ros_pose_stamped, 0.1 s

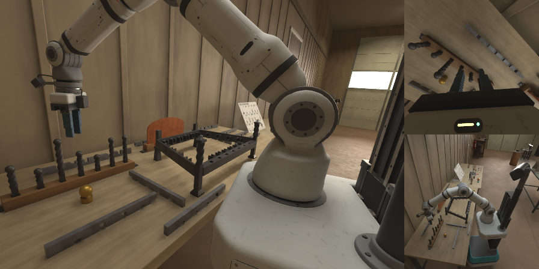R 685 50 156, -1 0 -100, 48 -88 0, 34. Base. Camera 99 434 329, 35 -90 -26, -92 -38 7
pose: {position: {x: 0.6846, y: 0.0499, z: 0.1560}, orientation: {x: 0.969, y: 0.248, z: -0.003, w: 0.001}}
gripper: {position: 0.0335}
base: {forward: 0.0000, left: 0.0000, turn_left: 0.000}

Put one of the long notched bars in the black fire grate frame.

pose: {position: {x: 0.6870, y: 0.0451, z: 0.1517}, orientation: {x: 0.964, y: 0.264, z: -0.003, w: 0.001}}
